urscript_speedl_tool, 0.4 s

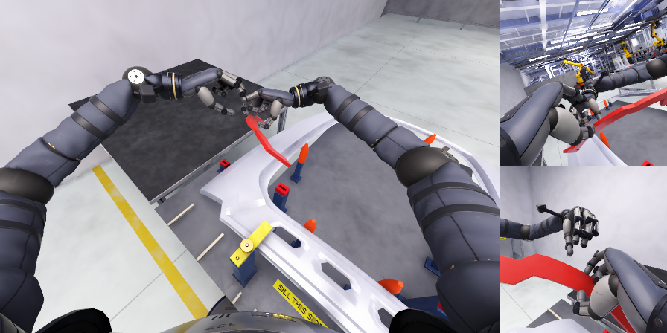R 2 326 446, -63 65 -42, -78 -50 37, 19, tips 15 23 108, 18 69 109, 7 45 63, -10 43 56, -22 42 51. L -37 262 431, 72 69 -4, -65 66 -38, 30, tips 15 -24 124, 24 -69 125, 6 -70 125, -10 -40 66, -21 -39 60. Base. Head 0 50. Camera 759, 0 77 64, 100 0 0

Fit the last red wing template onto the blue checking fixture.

speedl(in_tool([0.000, 0.000, 0.001, 0.00, 0.00, 0.00]), a=5) # right
rq_move(245) # right
set_thumb([0.000, 0.000, 0.000]) # right
set_index([0.000, 0.000, 0.000]) # right
set_middle([0.000, 0.000, 0.000]) # right
set_ring([0.000, 0.000, 0.000]) # right
set_little([0.000, 0.000, 0.000]) # right
speedl(in_tool([0.003, 0.003, 0.013, 0.01, -0.05, 0.03]), a=5) # left
rq_move(175) # left
set_thumb([0.000, 0.000, 0.000]) # left
set_index([0.000, 0.000, 0.000]) # left
set_middle([0.000, 0.000, 0.000]) # left
set_ring([0.000, 0.000, 0.000]) # left
set_little([0.000, 0.000, 0.000]) # left
set_base([0.000, 0.000, 0.000])
set_head([0.00, 0.00])
